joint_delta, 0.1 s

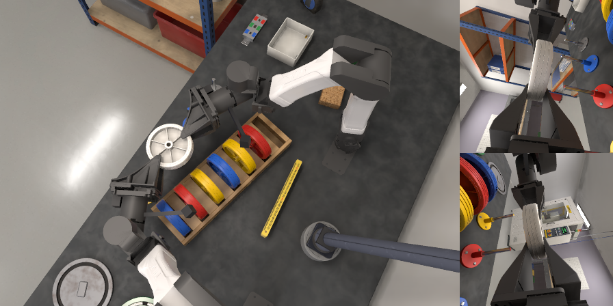R joints 20 8 135 -51 51 90, 413 -18 997, 50 86 -3, 4 2 100, 25. L joints 11 14 133 -59 38 93, 434 66 992, 46 -89 1, -3 -3 -100, 28. Camera 161 186 1779, 17 -27 -95, -85 -52 -1

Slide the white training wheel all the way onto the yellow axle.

R500501501502500501490 L500500500501501501486
